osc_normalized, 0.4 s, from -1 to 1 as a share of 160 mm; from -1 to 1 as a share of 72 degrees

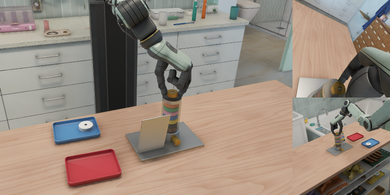R 755 17 1026, 1 -1 -100, 42 91 0, 15, tips 21 32 148, 20 78 150, 8 54 76, -14 51 67. Camera 1489 -292 1438, -84 26 -48, 28 96 3

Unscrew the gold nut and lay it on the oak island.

[0.001, 0.003, -0.001, 0.001, -0.001, 0.254, 1.00, 0.000, 0.000, 0.000, 0.000, 0.000, 0.000, 0.000, 0.000, 0.000, 0.000, 0.000, 0.000]
